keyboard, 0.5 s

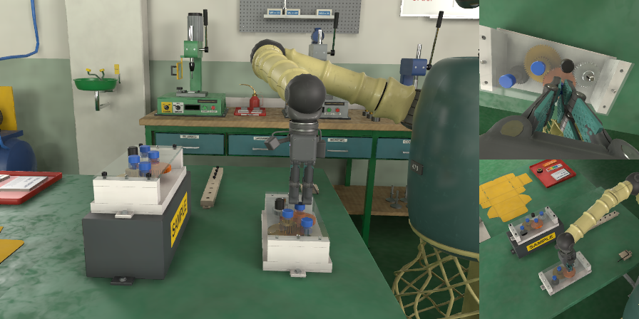R 144 316 913, 1 100 0, 11 0 99, 7. Base. Camera 1271, 0 25 97, 100 -2 0

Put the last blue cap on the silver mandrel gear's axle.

> a2 r8 w2 z2
